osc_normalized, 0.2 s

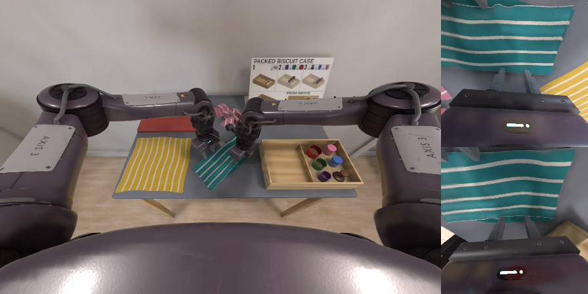R 462 -86 43, 5 5 -100, 74 -68 0, 42. L 489 56 44, -5 -5 -100, -69 73 0, 41. Base. Head 0 56. Camera 127 -1 635, 55 0 -83, 0 -100 0

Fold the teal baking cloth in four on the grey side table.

[-0.103, 0.090, -0.013, -0.001, -0.005, -0.076, 0.23, 0.106, -0.122, -0.012, 0.000, 0.000, 0.000, 0.26, 0.000, 0.000, 0.000, 0.000, 0.000]
